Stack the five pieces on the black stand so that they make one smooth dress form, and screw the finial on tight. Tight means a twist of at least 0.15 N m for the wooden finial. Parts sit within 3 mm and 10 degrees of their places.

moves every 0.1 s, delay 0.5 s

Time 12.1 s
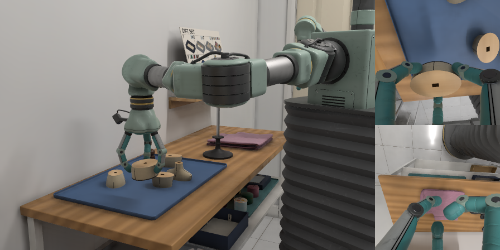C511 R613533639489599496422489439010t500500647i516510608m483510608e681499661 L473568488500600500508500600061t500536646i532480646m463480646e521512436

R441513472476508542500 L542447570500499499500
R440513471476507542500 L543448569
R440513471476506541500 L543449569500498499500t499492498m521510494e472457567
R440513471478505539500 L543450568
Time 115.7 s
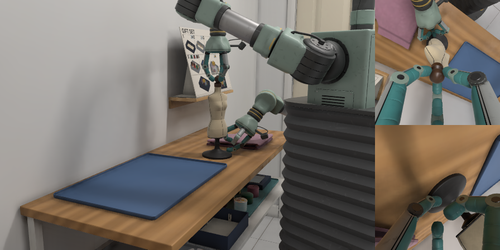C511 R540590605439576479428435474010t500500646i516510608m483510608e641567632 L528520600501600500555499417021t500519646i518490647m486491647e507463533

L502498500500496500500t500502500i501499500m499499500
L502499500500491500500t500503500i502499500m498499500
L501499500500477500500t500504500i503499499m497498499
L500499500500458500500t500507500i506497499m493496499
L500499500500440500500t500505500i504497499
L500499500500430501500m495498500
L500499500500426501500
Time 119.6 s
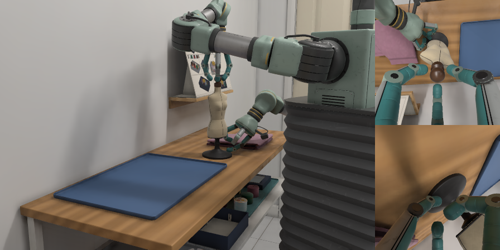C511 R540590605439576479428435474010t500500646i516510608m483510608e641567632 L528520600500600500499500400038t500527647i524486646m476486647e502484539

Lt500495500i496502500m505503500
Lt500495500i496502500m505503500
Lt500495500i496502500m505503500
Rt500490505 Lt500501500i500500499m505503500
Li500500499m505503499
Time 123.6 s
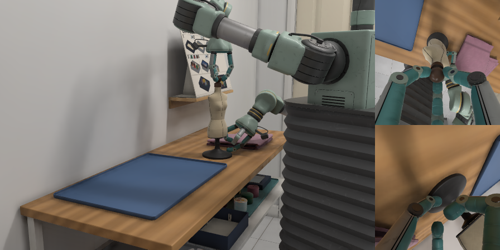C511 R540590605439576479428435474010t500500646i516510608m483510608e641567632 L529520601499600500469500595020t500519647i517489646m487493646e505471536

L499499500500580500500
L499499500500580500500
L499499500500580500500
L499499501500580500500
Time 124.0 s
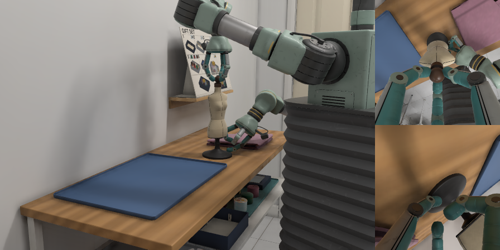C511 R540590605439576479428435474010t500500646i516510608m483510608e641567632 L529520601500600500553500585020t500518647i517488646m486492646e505468534

L500499501500580500500
L500499501500574500500
L501499501500562500500
L501499501500544500500
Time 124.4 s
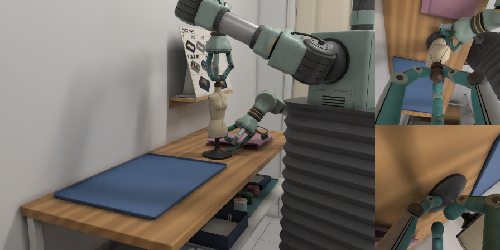C511 R540590605439576479428435474010t500500646i516510608m483510608e641567632 L529520600500600500599500515020t500518647i516488646m486492646e506465533

L501499501500525500500t499486493i485513490m517506491
Lt499488495i487512492m514505493
Lt499487494i486513491m516506492
Lt499486493i484513490m516506491
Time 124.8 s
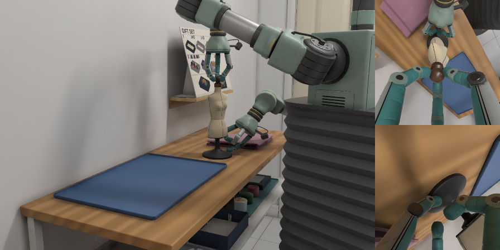C511 R540590605439576479428435474010t500500646i516510608m483510608e641567632 L528520600500600500577500436020t500518647i516489646m486492646e507464533

Lt499486493
L502499500t499486493
hold
Lt499489495i488510493m512505494
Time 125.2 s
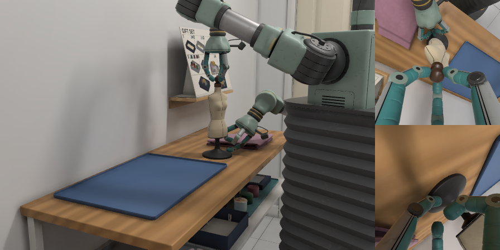C511 R540590605439576479428435474010t500500646i516510608m483510608e641567632 L528520600500600500555500416020t500518647i517489646m486492646e507463533

L502499500500499500500t500496499i496504498m504502498
L502499500500498500500t500501500i501500500m499500500
L502499500500493500500t500502500i502499500m498499500
L502499500500486500500t500503500i503499500m498499500
L502499500500467500500t500504500i504498500m497498500
L501499500500448500500t500506499i505498500m492495499
L501499500500434500500i503499500m492495499
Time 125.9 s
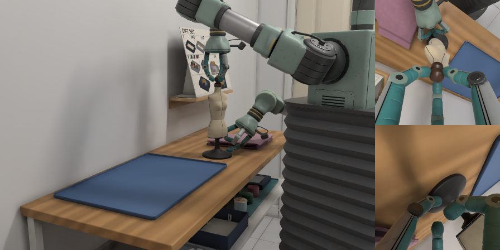C511 R540590605439576479428435474010t500500646i516510608m483510608e641567633 L528520600500600500555500417022t500519647i518488646m485491647e507463533

L501499499500427500500t500503500m495497500
L501499499500425500500
L501499499500424500500e496510504
L501499500500424500500
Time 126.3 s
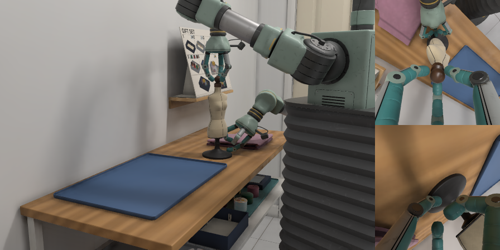C511 R540590605439576479428435474010t500500646i516510608m483510608e641567632 L528520600500600500570500429029t500523647i521487646m482490647e507463533

L501499500500424500500
L501499500500424500500
L501499499500425500500
L501499499500425500500
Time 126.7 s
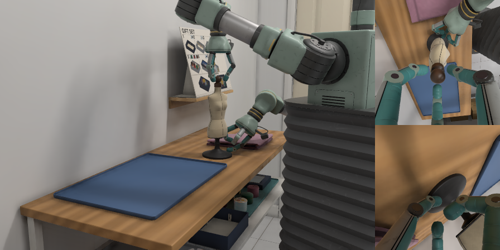C511 R540590605439576479428435474010t500500646i516510608m483510608e641567632 L528520601500600500600500498038t500527647i523486646m476486646e507464534

L501499499500424500500
L502499500500424500500
L501499500500424500500
L501499500500424500500
